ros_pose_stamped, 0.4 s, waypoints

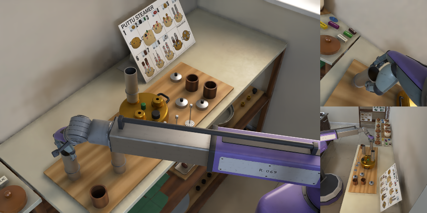R 629 610 154, 0 0 -100, 97 26 0, 41, tips 15 17 122, 24 73 123, 6 74 122, -8 29 72, -16 31 63. Base. Camera -201 689 1148, 62 -33 -71, -48 -88 -1
pose: {position: {x: 0.6294, y: 0.6101, z: 0.1545}, orientation: {x: -0.609, y: -0.793, z: -0.001, w: 0.002}}
gripper: {position: 0.0414}
thumb: {thumb_x: 0.0148, thumb_y: 0.0169, thumb_z: 0.1216}
index: {index_x: 0.0240, index_y: 0.0727, index_z: 0.1227}
middle: {middle_x: 0.0060, middle_y: 0.0739, middle_z: 0.1224}
ring: {ring_x: -0.0082, ring_y: 0.0295, ring_z: 0.0722}
little: {little_x: -0.0162, little_y: 0.0309, little_z: 0.0630}
base: {forward: 0.0000, left: 0.0000, turn_left: 0.000}

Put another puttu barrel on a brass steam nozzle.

pose: {position: {x: 0.6373, y: 0.5721, z: 0.1880}, orientation: {x: -0.609, y: -0.793, z: -0.002, w: 0.001}}
gripper: {position: 0.0267}
thumb: {thumb_x: 0.0163, thumb_y: 0.0377, thumb_z: 0.1165}
index: {index_x: 0.0227, index_y: 0.0612, index_z: 0.1208}
middle: {middle_x: 0.0060, middle_y: 0.0628, middle_z: 0.1204}
ring: {ring_x: -0.0081, ring_y: 0.0279, ring_z: 0.0661}
little: {little_x: -0.0164, little_y: 0.0301, little_z: 0.0593}
base: {forward: -0.0002, left: 0.0005, turn_left: 0.000}
